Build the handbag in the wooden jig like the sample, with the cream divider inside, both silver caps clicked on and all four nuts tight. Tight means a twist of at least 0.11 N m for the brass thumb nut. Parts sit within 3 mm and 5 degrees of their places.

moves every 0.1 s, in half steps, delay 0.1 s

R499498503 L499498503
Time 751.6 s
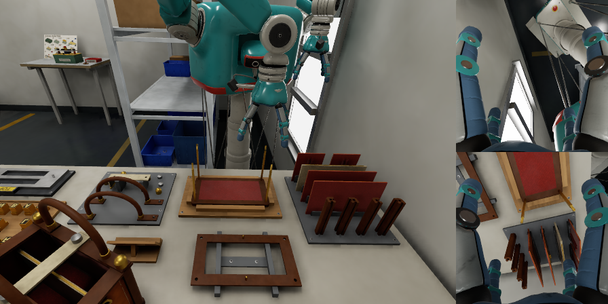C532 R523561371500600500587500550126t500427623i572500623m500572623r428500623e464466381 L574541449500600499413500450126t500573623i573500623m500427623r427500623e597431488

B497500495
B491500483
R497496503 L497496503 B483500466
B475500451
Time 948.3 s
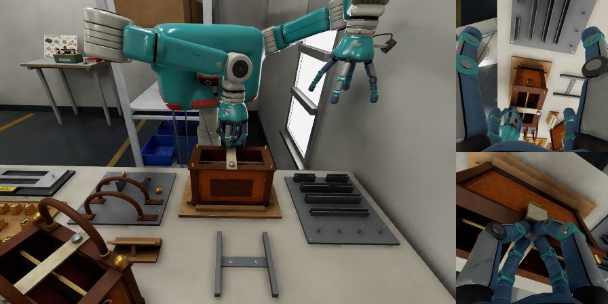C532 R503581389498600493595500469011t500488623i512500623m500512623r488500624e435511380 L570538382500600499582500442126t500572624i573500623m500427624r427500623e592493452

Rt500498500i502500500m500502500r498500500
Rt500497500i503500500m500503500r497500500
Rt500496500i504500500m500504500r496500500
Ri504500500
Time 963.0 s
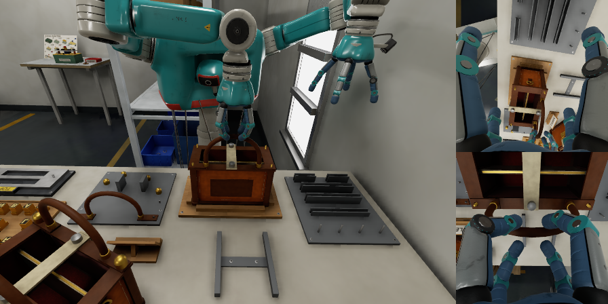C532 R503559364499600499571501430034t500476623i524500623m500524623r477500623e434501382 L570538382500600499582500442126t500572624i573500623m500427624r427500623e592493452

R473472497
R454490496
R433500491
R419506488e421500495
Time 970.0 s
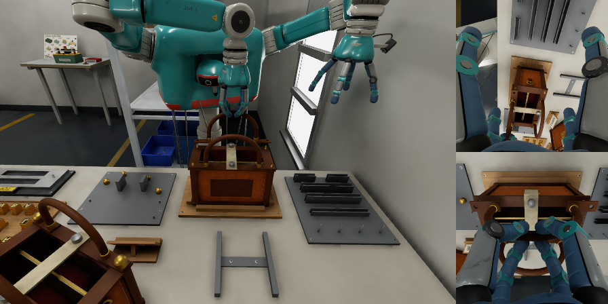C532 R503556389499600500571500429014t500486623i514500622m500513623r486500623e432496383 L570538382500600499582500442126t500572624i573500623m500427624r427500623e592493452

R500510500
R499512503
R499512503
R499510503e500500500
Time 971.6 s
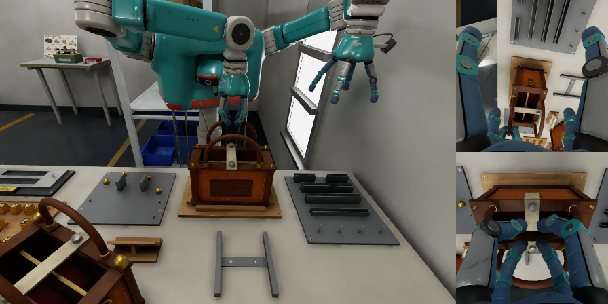C532 R503562389498600501570502429020t500483623i517500623m500517623r483500623e433498382 L570538382500600499582500442126t500572624i573500623m500427624r427500623e592493452

Rm500508500
Rt500496500i505500500m500505500r495500500
Ri502500500
R499494503
R499484503
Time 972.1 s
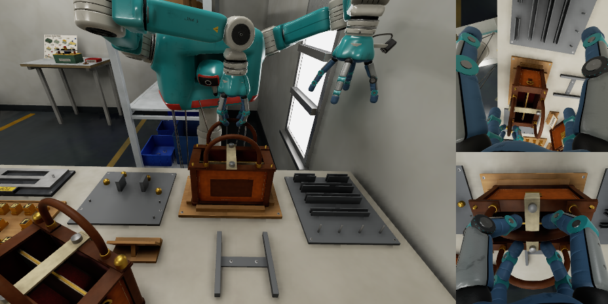C532 R503562389498600501570502429034t500476623i524500623m500524623r476500623e433498382 L570538382500600499582500442126t500572624i573500623m500427624r427500623e592493452

R499472503m500499500
R499460503499500503500t500504498i495500498m500494498r505500498
R494456502t500501500i499500500m500499500r501500500
R480470499t500503499i496500499m500495498r505500499
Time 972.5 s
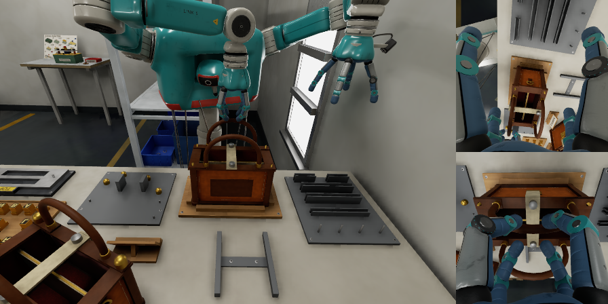C532 R503557389497600501570503428032t500477623i523500623m500523623r477500623e433496383 L570538382500600499582500442126t500572624i573500623m500427624r427500623e592493452

R464488494t500506498i492500497m500492497r508500497
R443496491t500499501i501500501m500502501r499500501
R427502487499502498500e426498496
R424512486e423500499
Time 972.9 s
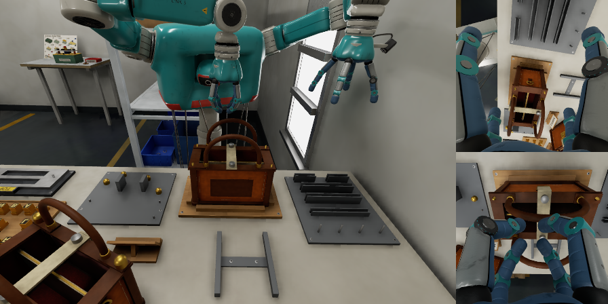C532 R495553387497600501570503428022t500481621i518500621m500517621r483500621e425494383 L570538382500600499582500442126t500572624i573500623m500427624r427500623e592493452

R429524488
R441540490500502500500
R447556490
R445570491
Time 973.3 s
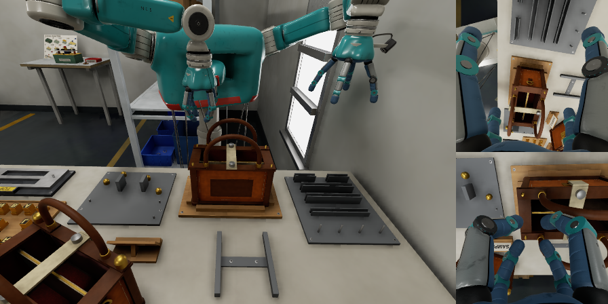C532 R480559384498600501569502428031t500477623i522500623m500522623r478500623e409496383 L570537382500600499582500442126t500572624i573500623m500427624r427500623e592494452

R443578489
R443582489499502498500
R443582489e455538504
R445584491e463532505
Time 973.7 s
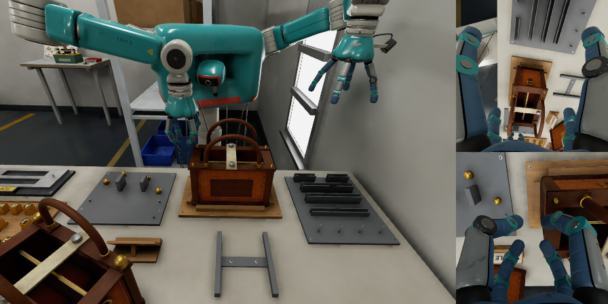C532 R468576382499600501568501427032t500477623i523500623m500522623r478500623e398505382 L570538382500600499582500442126t500572624i573500623m500427624r427500623e592494452

R446586492498502501500e463540505
R447586490e468546506
R449584489499502498500e469540507
R452578492
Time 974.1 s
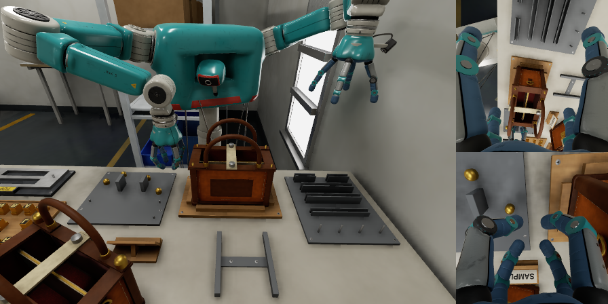C532 R456596379499600500567501426032t500477623i523500623m500522623r478500623e390513384 L570538382500600499582500442126t500572624i573500623m500427624r427500623e592494452

R457568495
R471548496
R482528496
R491510499
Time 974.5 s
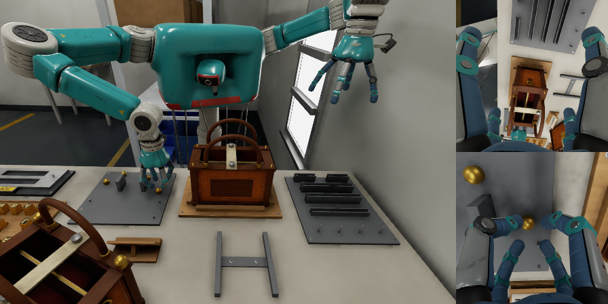C532 R447611378499600500567501426032t500477623i523500623m500522623r478500623e385521385 L570538382500600499582500442126t500572624i573500623m500427624r427500623e592493452

R498500501
hold
hold
R499508503
R499518503
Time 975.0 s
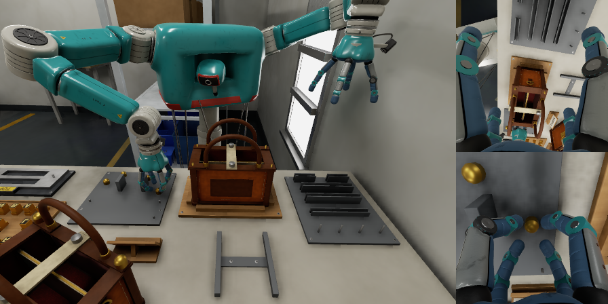C532 R446613377499600500567500426032t500477623i523500623m500522623r478500623e385522385 L570538382500600499582500442126t500572624i573500623m500427624r427500623e592493452

R499522503
R500518500
R501510502
hold
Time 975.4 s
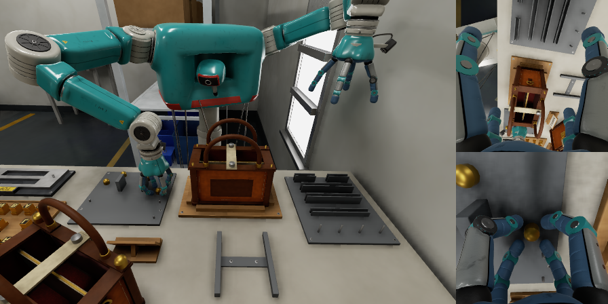C532 R446618377499600500567501426032t500477623i523500623m500522623r478500623e386525385 L570538382500600499582500442126t500572624i573500623m500427624r427500623e592493452

hold
Rt500505500i496500500m500495500r504500500
Rt500506500i495500500r505500500
Rm500494500r505500500
Rt500506500i495500500m500494500r506500500
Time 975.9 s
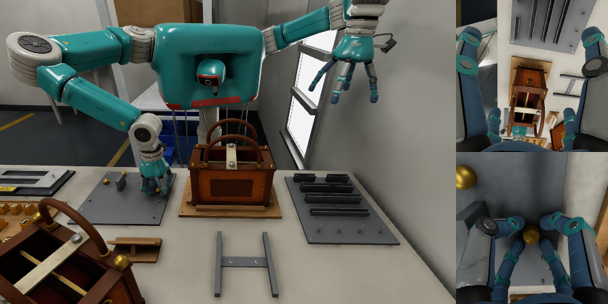C532 R446618378499600500567500426026t500481624i520500623m500520624r480500623e386525385 L570538382500600499582500442126t500572624i573500623m500427624r427500623e592493452

Rt500506500i495500500m500494500r506500500
Rt500506500i495500500m500494500r506500500
Ri495500500m500494500r506500500
Rt500500499i495500500m500499499r501500499
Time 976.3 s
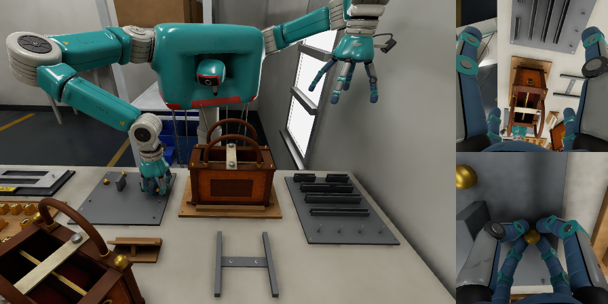C532 R446618378499600500567500426015t500486624i515500623m500515624r485500624e386525385 L570538382500600499582500442126t500572624i573500623m500427624r427500623e592493452

Rt500505498i496500498m500494497r505500497
Rt500509495i490500494m500488493r512500493
Rt500513493i485500491m500482490r518500490
Rt500514493i484500491m500480489r519500490
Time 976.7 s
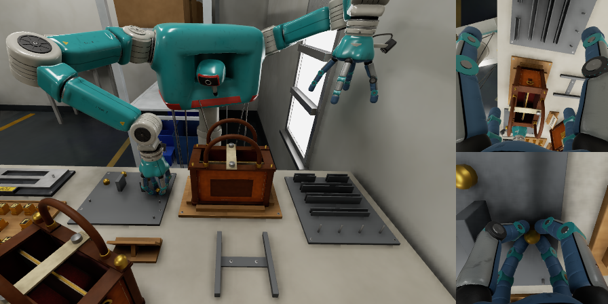C532 R446618378499600500567500426014t500487624i513500623m500514624r486500623e386525385 L570538382500600499582500442126t500572624i573500623m500427624r427500623e592493452

R499496503t500513493
R498484501m500481490
R502468499
R517444500
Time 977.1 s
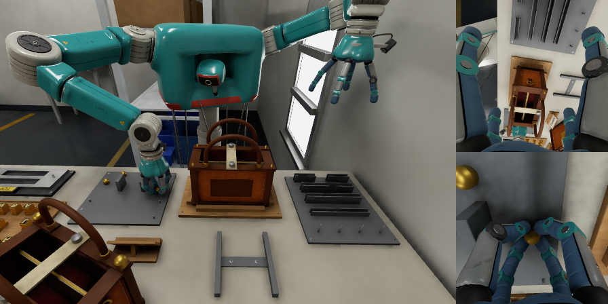C532 R446617377499600500567500426012t500488623i513500623m500513623r487500623e386524385 L570538382500600499582500442126t500572624i573500623m500427624r427500623e592493452

R533426498500498500500e515460494 Le500502500
R545412494500496500500e522452492
R553406493500494500500
R555404494500494500500
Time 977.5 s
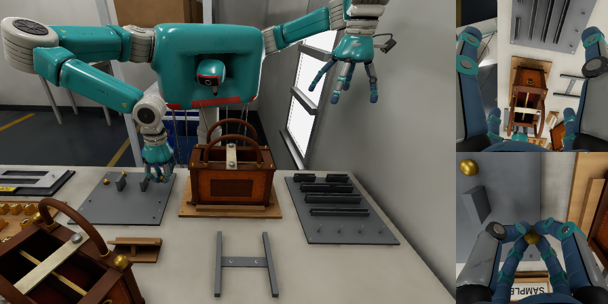C532 R454600376500600500568500427012t500488623i513500623m500513624r487500623e390514384 L570537382500600499582500442126t500572624i573500623m500427624r427500623e592493452

R555406494500494500500
R557404492500496500500
R557404494500496500500
R557406494500494500500e546460498
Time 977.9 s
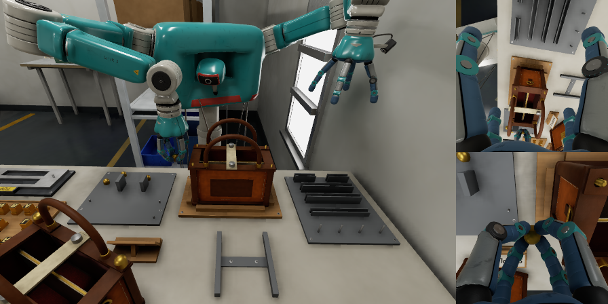C532 R466579374500600500571500430012t500488623i513500623m500513624r487500623e398505382 L570538382500600499582500442126t500572624i573500623m500427624r427500623e592493452

R559408491500494500500e551458500
R565414491500494500500
R569424491500494500500
R576444491500494500500
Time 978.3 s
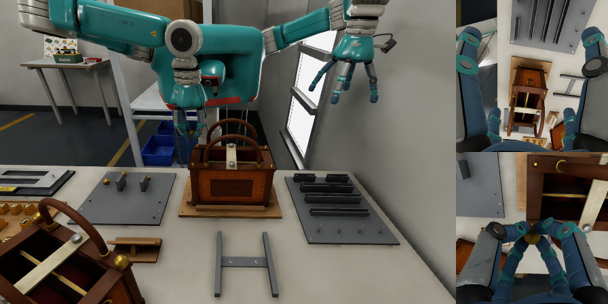C532 R479562372500600500574500433012t500488623i513500623m500513624r487500623e408499382 L570537382500600499582500442126t500572624i573500623m500427624r427500623e592493452

R586462489500492500500
R595480486498492501500
R603492485497490499500
R606498486499490498500e610512519
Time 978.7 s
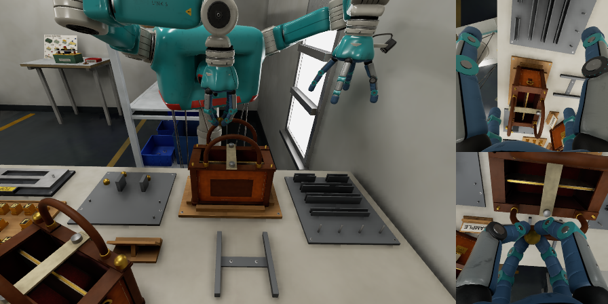C532 R497554369499600500578501437012t500488623i513500623m500513624r487500623e427497382 L570538382500600499582500442126t500572624i573500623m500427624r427500623e592493452

R601502486500492500500e611514529
R588516489500492500500
R569530491497494499500
R550544492497496499500
